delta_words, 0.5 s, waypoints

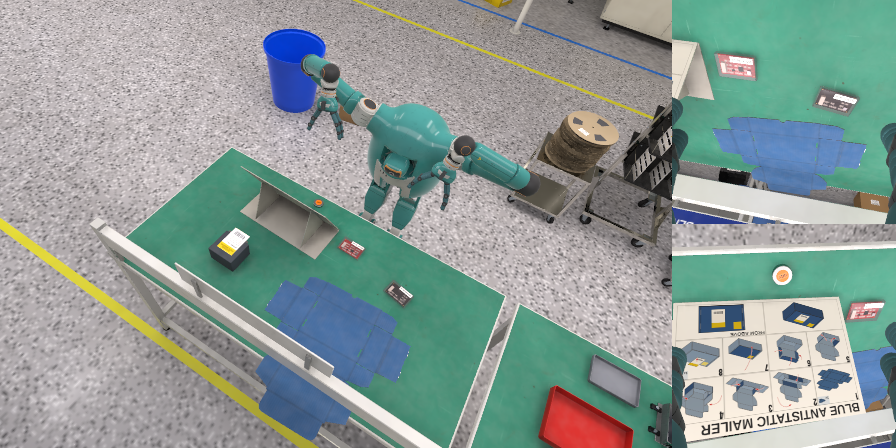R 67 1116 1279, -2 93 -37, 88 -16 -45, 126, tips 0 -76 146, 12 74 146, -12 74 147. L 464 1114 961, -32 93 -20, 82 16 -55, 126, tips 0 75 145, 12 -74 147, -12 -74 147. Base. Camera 1464, 8 81 58, 99 -10 0

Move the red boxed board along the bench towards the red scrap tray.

R right 0t500500500i500500500m500499500 L right 0i500500500m500500500 B527535499
